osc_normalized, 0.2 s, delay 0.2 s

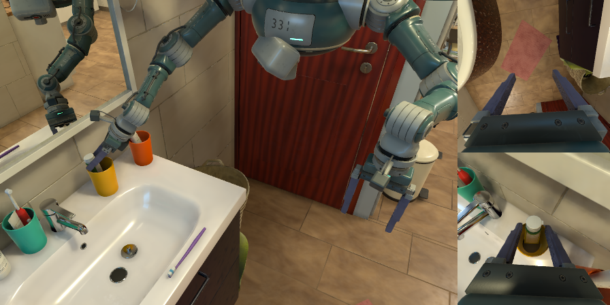R 442 -470 126, 35 -60 -71, -87 -50 0, 49. L 389 300 239, 6 -4 -100, -6 -100 3, 80. Camera 922 266 778, -68 -37 -63, -48 88 -1

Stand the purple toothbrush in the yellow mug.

[-0.004, 0.010, 0.024, 0.000, 0.000, 0.000, -0.21, 0.006, -0.038, 0.000, -0.006, -0.019, 0.000, 0.00]
